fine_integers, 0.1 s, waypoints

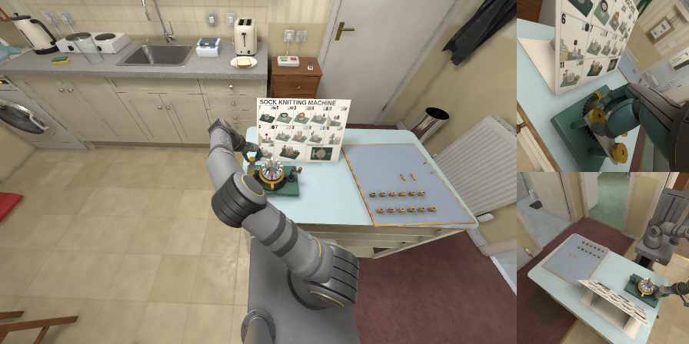R 495 199 124, 0 0 -100, 25 -97 0, 21, tips 10 23 104, 20 57 105, 5 55 105. Base. Camera 11 162 698, 59 1 -81, 2 -100 0
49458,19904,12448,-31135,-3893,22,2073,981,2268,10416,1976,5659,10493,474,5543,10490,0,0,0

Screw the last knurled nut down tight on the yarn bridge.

49517,19975,12527,-31369,-2089,44,668,1717,3606,10070,1899,5053,10336,526,5185,10326,10,-6,-2
